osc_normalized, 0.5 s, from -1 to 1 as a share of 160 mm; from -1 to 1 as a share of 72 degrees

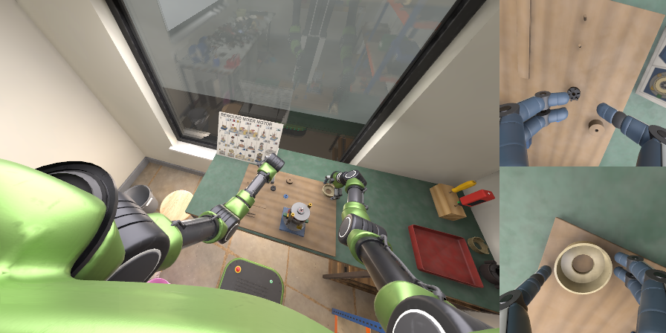R 681 -307 38, -3 -2 -100, -87 -50 3, 92, tips 0 -55 146, 12 54 147, -12 54 147. L 621 53 109, -3 -1 -100, 99 13 -3, 35, tips 0 27 130, 12 -26 131, -12 -26 131. Base. Camera 104 20 947, 54 17 -82, 29 -96 0

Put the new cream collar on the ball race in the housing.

[-0.003, 0.001, 0.002, 0.000, 0.000, 0.000, -0.11, 0.000, 0.075, 0.000, 0.000, -0.074, 0.000, 0.000, -0.072, 0.000, 0.000, 0.000, 0.000, 0.000, 0.000, 0.000, 0.44, 0.000, 0.000, 0.000, 0.000, 0.000, 0.000, 0.000, 0.000, 0.000, 0.000, 0.000, 0.000]
